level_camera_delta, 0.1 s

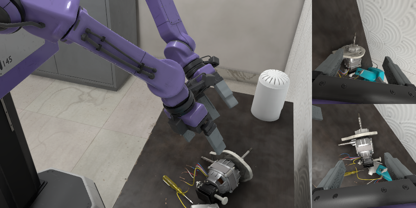R 119 552 571, 47 88 2, 61 -31 -73, 93. L 186 554 699, 56 56 -61, 28 -82 -50, 94. Camera 725, 0 61 79, 100 0 0

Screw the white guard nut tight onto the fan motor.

done
